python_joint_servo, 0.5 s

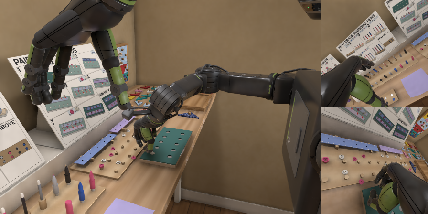R joints 88 21 -88 102 -125 109 -65, 499 -80 33, 0 1 -100, 77 -64 -1, 7, tips 18 31 106, 18 63 108, 7 43 74, -10 41 66, -21 39 59. L joints -4 133 33 103 119 -69 35, 424 286 328, 0 0 -100, -100 0 0, 96, tips 15 12 123, 21 -106 124, 4 -106 125, -13 -107 122, -28 -104 102. Torso joints 335. Base. Camera 214 566 435, 31 -89 -34, -94 -33 0
right.servo_j([1.529, 0.365, -1.533, 1.783, -2.181, 1.904, -1.134])
right.gripper.move(0.007)
right.move_thumb(0.018, 0.031, 0.106)
right.move_index(0.018, 0.063, 0.108)
right.move_middle(0.007, 0.043, 0.074)
right.move_ring(-0.010, 0.041, 0.066)
right.move_little(-0.021, 0.039, 0.059)
left.servo_j([-0.063, 2.323, 0.581, 1.804, 2.071, -1.208, 0.608])
left.gripper.move(0.096)
left.move_thumb(0.015, 0.012, 0.123)
left.move_index(0.021, -0.106, 0.124)
left.move_middle(0.004, -0.106, 0.125)
left.move_ring(-0.013, -0.107, 0.122)
left.move_little(-0.028, -0.104, 0.102)
torso.move(0.335)
base.move(0.000, 0.000, 0.000)

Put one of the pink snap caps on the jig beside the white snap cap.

right.servo_j([1.631, 0.232, -1.652, 1.569, -1.974, 1.953, -0.843])
right.gripper.move(0.008)
right.move_index(0.018, 0.064, 0.108)
right.move_middle(0.006, 0.043, 0.074)
right.move_ring(-0.010, 0.041, 0.065)
right.move_little(-0.022, 0.039, 0.059)
left.servo_j([-0.064, 2.328, 0.584, 1.793, 2.079, -1.215, 0.601])
torso.move(0.331)
